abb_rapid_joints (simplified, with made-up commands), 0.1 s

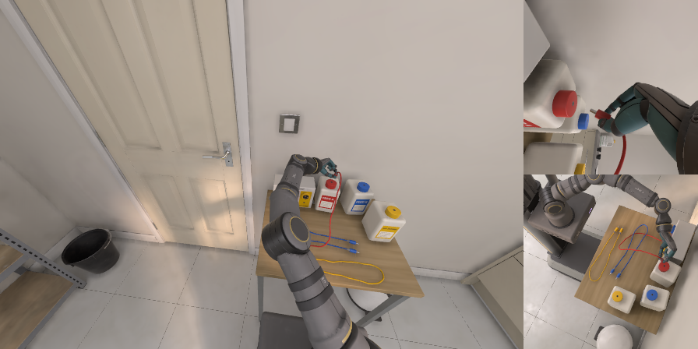R joints -44 62 -66 64 -19 49 36, 646 -66 236, -8 -78 -62, 88 -35 33, 4, tips 14 27 104, 13 49 105, 6 37 53. Torso joints 514. Base. Camera 25 170 699, 78 10 -62, 13 -99 0
MoveAbsJ [-44.5,62.1,-65.8,64.3,-18.6,49.1,36.2], v10, fine, tool0;
g_MoveTo 3.9;
Set_thumb [13.6,26.9,103.8];
Set_index [13.2,49.3,105.0];
Set_middle [5.8,37.4,52.7];
Set_torso [514.5];
Set_base [0.0,0.0,0.0];

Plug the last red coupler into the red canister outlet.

MoveAbsJ [-42.7,59.4,-61.8,65.0,-20.9,43.3,24.7], v200, fine, tool0;
g_MoveTo 0.6;
Set_thumb [14.3,36.4,100.9];
Set_index [14.8,39.6,101.2];
Set_middle [5.8,37.5,52.6];
Set_base [0.2,-0.1,0.0];
